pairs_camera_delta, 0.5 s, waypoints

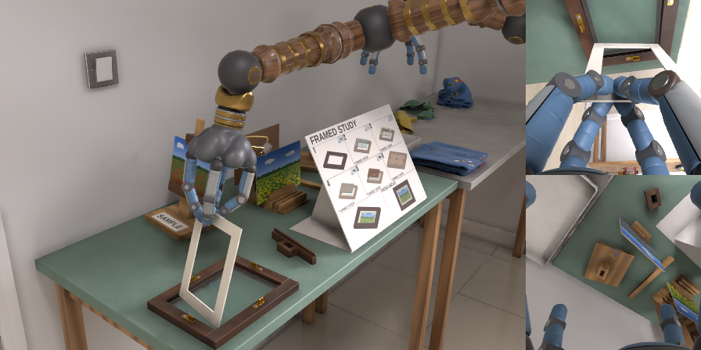R 413 -353 1706, 0 93 37, -71 26 -65, 195, tips 0 -110 179, 109 0 179, 0 109 179, -109 0 179. L -105 79 1045, -22 96 17, 97 23 -2, 3, tips 0 12 177, 11 0 177, 0 -11 178, -11 -1 178. Base. Camera 1433, 0 -93 -37

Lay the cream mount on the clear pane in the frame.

R: position x=+0 y=+0 z=+0 thumb thumb_x=+0 thumb_y=+0 thumb_z=+0 middle middle_x=+0 middle_y=+0 middle_z=+0 ring ring_x=+0 ring_y=+0 ring_z=+0 | L: position x=-18 y=+6 z=-6 rotation rx=-2.0 ry=-9.6 rz=-1.6 grip=-3 thumb thumb_x=+0 thumb_y=-14 thumb_z=-10 index index_x=-22 index_y=-5 index_z=-14 middle middle_x=+0 middle_y=+23 middle_z=-16 ring ring_x=+25 ring_y=+4 ring_z=-17 | base forward=+0 left=+0 turn_left=+0.0
